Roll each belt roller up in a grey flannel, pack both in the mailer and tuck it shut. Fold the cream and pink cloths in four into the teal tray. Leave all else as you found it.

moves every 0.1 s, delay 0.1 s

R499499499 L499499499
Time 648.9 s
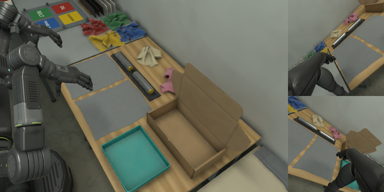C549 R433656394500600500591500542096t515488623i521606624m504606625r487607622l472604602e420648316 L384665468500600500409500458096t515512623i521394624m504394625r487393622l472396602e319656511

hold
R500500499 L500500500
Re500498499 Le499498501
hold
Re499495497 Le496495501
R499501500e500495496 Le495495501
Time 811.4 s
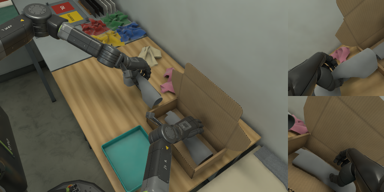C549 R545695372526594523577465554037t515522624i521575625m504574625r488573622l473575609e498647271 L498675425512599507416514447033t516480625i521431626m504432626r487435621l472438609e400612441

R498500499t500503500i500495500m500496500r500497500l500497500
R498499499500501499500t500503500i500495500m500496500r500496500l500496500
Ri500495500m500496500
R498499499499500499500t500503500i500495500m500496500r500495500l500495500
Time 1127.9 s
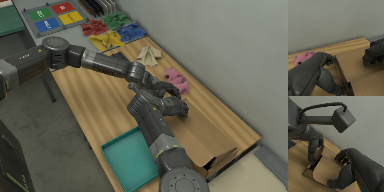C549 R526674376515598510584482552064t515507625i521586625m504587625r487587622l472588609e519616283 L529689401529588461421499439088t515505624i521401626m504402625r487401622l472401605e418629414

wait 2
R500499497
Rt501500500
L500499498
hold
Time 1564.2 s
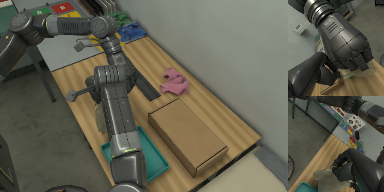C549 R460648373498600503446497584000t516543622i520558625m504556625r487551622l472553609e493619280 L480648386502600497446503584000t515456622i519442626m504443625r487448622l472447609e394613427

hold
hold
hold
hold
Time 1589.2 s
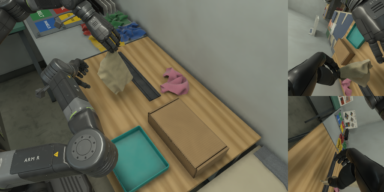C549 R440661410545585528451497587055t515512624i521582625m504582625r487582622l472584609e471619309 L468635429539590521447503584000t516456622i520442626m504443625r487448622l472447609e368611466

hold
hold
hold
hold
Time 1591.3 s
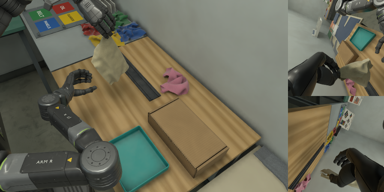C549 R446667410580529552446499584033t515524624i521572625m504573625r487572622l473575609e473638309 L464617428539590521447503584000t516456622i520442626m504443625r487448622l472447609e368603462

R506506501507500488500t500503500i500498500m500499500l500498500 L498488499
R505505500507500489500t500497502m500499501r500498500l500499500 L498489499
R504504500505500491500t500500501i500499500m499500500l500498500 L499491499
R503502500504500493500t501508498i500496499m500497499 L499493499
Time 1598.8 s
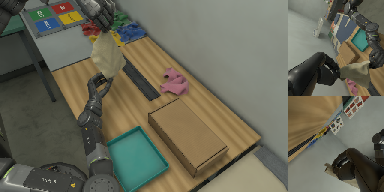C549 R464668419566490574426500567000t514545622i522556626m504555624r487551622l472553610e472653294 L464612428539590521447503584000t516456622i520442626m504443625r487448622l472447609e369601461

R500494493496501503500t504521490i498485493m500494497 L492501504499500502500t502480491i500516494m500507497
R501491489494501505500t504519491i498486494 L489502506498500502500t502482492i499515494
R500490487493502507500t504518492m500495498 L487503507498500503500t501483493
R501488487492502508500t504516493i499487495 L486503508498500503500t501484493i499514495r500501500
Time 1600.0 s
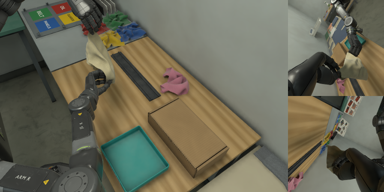C549 R465659405567534566430500571000t514545622i522557626m504556625r487551622l472553610e467616285 L449619435527595513445504584000t517457623i521442626m504443626r487449622l472447609e359606468

R498488490490501510500 L485507504498499504500
R497488491491501510500 L486507503498499503500
R496488492491501510500 L486507503498499503500
R496487493490502509500 L486508503498499503500
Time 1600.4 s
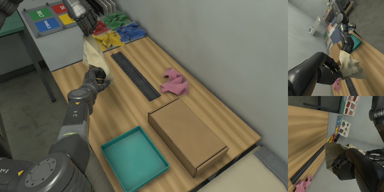C549 R464655401561552560430499572000t514545622i522557626m504556625r487551622l472553610e458597285 L443622437522597511444503583000t517457623i521442626m504443625r487449622l472447609e355608471

R496487494491502509500 L487507503498499503500
R496488497494501507500 L489505502498499503500t500486494
R497492497495501506500e479476510 L492504501498500502500
R496494497495500505500e487487505 L494503500499500501500
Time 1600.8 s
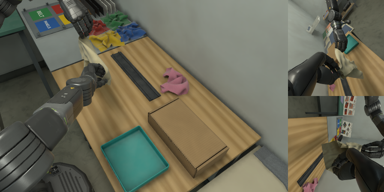C549 R462651400556564553432499573000t514545622i522557626m504556625r487551622l472553610e447582289 L439625438518598508443504582000t517457623i521442626m504443625r487449622l472447609e352610473

R497494497495500505500e494495500 L495503500499500501500e494500502
R496492495494501506500e496497498 L493504500499499502500
R495488494491502509500e495496498 L489506500498499502500
R493485494490502511500e496497500 L485509501497499502500
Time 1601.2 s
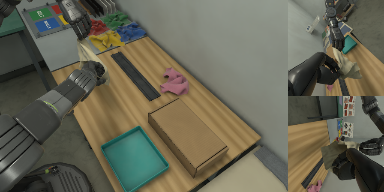C549 R461648398550573547432500573000t514545622i522557625m504556625r487551622l473553610e444580289 L436627438516599506442504581000t517457623i521442626m504444625r487449622l472447609e349611474

R492484495489502512500e498498501 L485510502497499503500
R491483496490501512500e501499502 L486509501497498503500
R491485495490501512500e503502503 L487510500497499502500
R492486495491501511500e505503503 L488509500497499502500
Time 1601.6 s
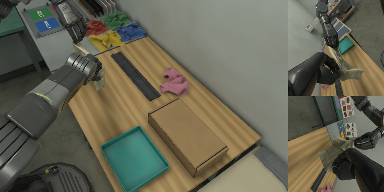C549 R457642396537586534433500574000t514545622i522557625m504556625r487551622l473554610e444579290 L430632439512599502440506580000t517457623i521442626m504444625r487449622l472447609e343614476

R493488495492501509500e506505503 L489508500497499502500
R495489496493501507500e506505503 L490505500498499502500
R496492497495501506500e505505503 L492505500
R497493498497501504500e504503502 L495503500499500501500
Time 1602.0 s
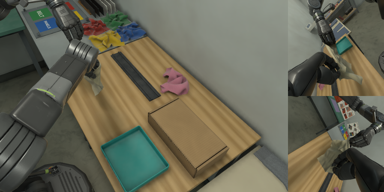C549 R454639394528593524434501575000t514545622i522557625m504556625r487552622l474554610e446581291 L426635439510599499439507579000t517457623i521441626m504445625r487449622l472447609e340617477

R499496498499500502500e502501500 Li499514495
R500498498
hold
hold
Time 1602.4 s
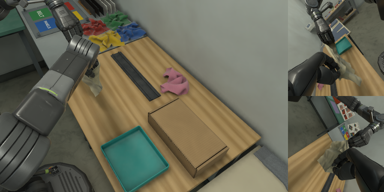C549 R454638394526594522434500575000t514545622i522557625m504556625r487552622l474555610e447582291 L426636439510599498439507579000t517456623i521441626m504445625r487449622l472447609e339617477

hold
hold
hold
hold
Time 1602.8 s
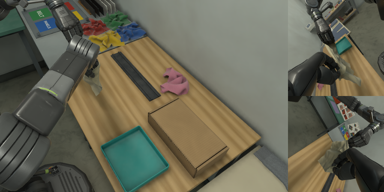C549 R453638394526594522434500575000t514545622i522557625m504556625r487552622l474555610e447582291 L426636439510600498439507579000t517456623i521441626m504445625r487449622l472447609e339617477

hold
hold
hold
hold
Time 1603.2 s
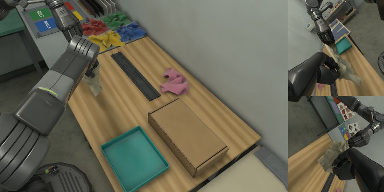C549 R453638394526594522434500575000t514545622i522557625m504556625r487552622l474555610e447582291 L426636439510600498439507579000t517456623i521441626m504445625r487449622l472447609e339617477

hold
hold
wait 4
R495503499500501501500e502502500 L496502500500500501500
R489507500499502502500e505505501 L494506501500501501500
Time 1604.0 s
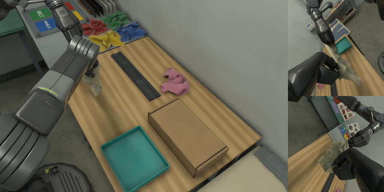C549 R453638394525594522434500575000t514545622i522557625m504556625r487552622l474555610e447582291 L426636439509600498439507579000t517457623i521441626m504445625r487449622l472447609e339617478

R483510501498502503500e506505503 L492510502499502502500
R479512502497502504500e505504505 L491513503499502503500
R477514502497503504500e504503507 L490514503499502503500
R476516502497503504500e505503507 L490515503499502502500
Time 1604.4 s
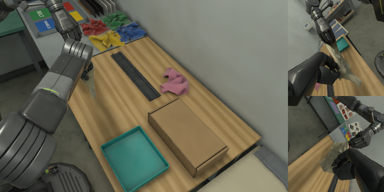C549 R445644395521596517436500577000t514545622i522557625m504556625r487551622l473554610e449584294 L422641440506600496441506580000t517457623i522442626m504444625r487449622l472447609e337620479

R479514501497503504500e503501508 L492515502499502502500
R482515501497502504500e501500508 L495515501499502501500
R486515500498502504500e501500507 L498516501499502501500
R489515500499502504500e502501506 L501516502500502500500
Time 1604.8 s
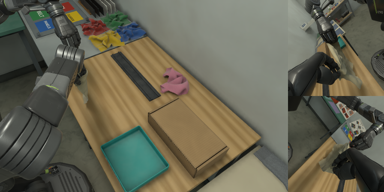C549 R437651395516598512439500579000t514545622i522557625m504556625r487551622l473553610e450584297 L420648441504600494443507582000t517457623i522442626m504444625r487449622l472447609e335624480

R491515499500502505500e503502505 L504516502500502500500
R493517499500502505500e504503505 L506517503500502500500
R495515498500502503500e504504504 L508515503
R497513499500502502500 L509514503501501500500
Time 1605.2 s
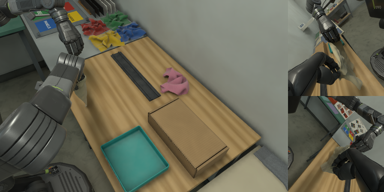C549 R434657396511599511442497581000t514545622i522557625m504556625r487551622l473553610e452585299 L422656443504600494445507583000t517457623i522442626m504444625r487449622l472447609e336626480

R501511500501502502500 L511511503
R507509501 L514508504501500498500
R514507502501502501500 L519507504502500497500
R518506503501502501500 L522507504502500497500
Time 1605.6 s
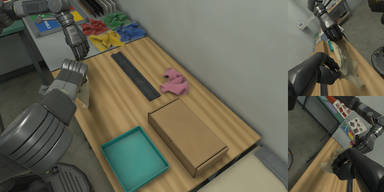C549 R437662397509599512444495583000t514545622i522557625m504556625r487551622l472553610e454588300 L428660445506600496445507584000t517457623i522442626m504444625r487449622l472447609e341628480

R521506504502501501500 L523507504502500497500
R521507505502501500500 L522507504502500496500
R520509505502501500500 L521509504503500496500
R519511504502501499500 L519511505503500496500
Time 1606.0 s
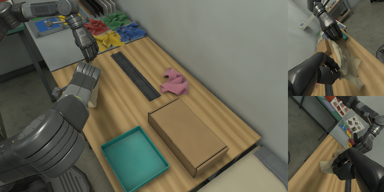C549 R446665399508599514445493583000t514545622i522557625m504556625r487551622l472553610e458593301 L438664448510599499446507584000t517457623i522442626m504444625r487449622l472447609e348629479

R519514504502501499500 L519514505502500497500e514502497
R519515505503501498500 L519515504502500497500
R519517504503501498500 L518515504502500496500
R519517504503501498500 L518517504502500496500
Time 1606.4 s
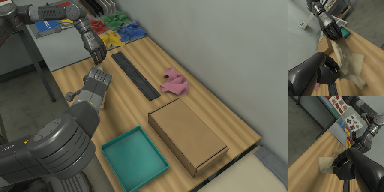C549 R454672401510598517446491584000t514545622i522557625m504556625r487551622l472553610e462599302 L447671450515599501446507584000t517457623i522442626m504444625r487449622l472447609e353631478

R518517504503501498500 L517516504502500497500
R517516504502501498500 L517516504502500497500
R517515503502502499500 L517515504502500497500
R517514504502502499500 L517515504502500497500
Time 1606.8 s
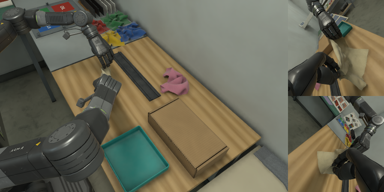C549 R462679404512597520448489584000t514545622i522557625m504556625r487551622l472553610e466605303 L454678452519598504447507584000t517457623i522442626m504444625r487449622l472447609e358635476

R518515504502502499500 L517515503502500498500
R517515504502501499500 L517515503502500498500
R517515503502501499500 L516514504502499498500
R516514503 L515514504501499498500
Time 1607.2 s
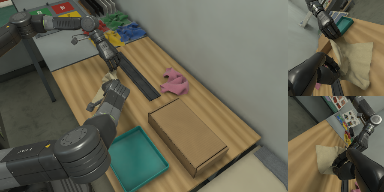C549 R469686406514597522449488585000t514545622i522557625m504556625r487551622l472553610e469612305 L462685454521598506447506584000t517457623i522442626m504444625r487449622l472447609e364639474

R514513503501502500500 L514513503501500498500e513505494
R512511503501502500500 L512511502501500498500
R509508502 L509508502501500498500
R506505501501501499500 L507505501
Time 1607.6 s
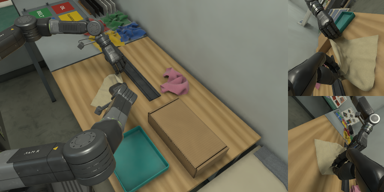C549 R475691407514596523451487586000t514545622i522557625m504556625r487551622l472553610e470617306 L468690456524597507447507584000t517457623i522442626m504444625r487449622l472447609e369641472

R503502500 L503502500
hold
hold
hold
hold
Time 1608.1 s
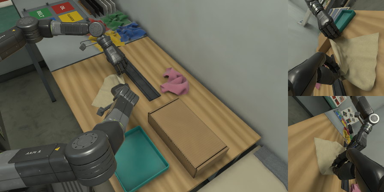C549 R476692407515596523451487586000t514545622i522557625m504556625r487551622l472553610e470618306 L469691456524597507447507584000t517457623i522442626m504444625r487449622l472447609e370642472

hold
Lt500490496i499510496m500504498r500499500l500498500
Lt499501500i499504499m500500499r500495500l500494500
L499498500t498508501i499499499m500496500r500493500l499493500
Lt498510502i500498500r500492500l500494500
Lt498509502i500497500l500495500
Lt499505501i500497500m500498501r500496500l500496500
